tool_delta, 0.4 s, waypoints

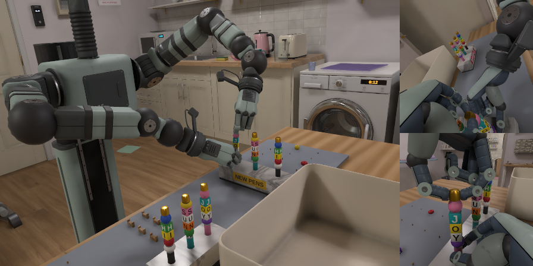R 68 343 766, 46 67 59, 79 0 -61, 2, tips 14 29 104, 13 49 105, 6 38 52, -8 36 47. L 74 269 767, -26 97 3, 9 -1 100, 4, tips 15 -26 91, 16 -47 92, 5 -37 53, -8 -36 48. Base. Camera 410, -3 32 95, 100 8 0

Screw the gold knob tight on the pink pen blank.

R500500500500500500498t501510497i501492497m500500500r500499502 L500500501497500510501t500501500i501499500m500500500r500501501 B500500500
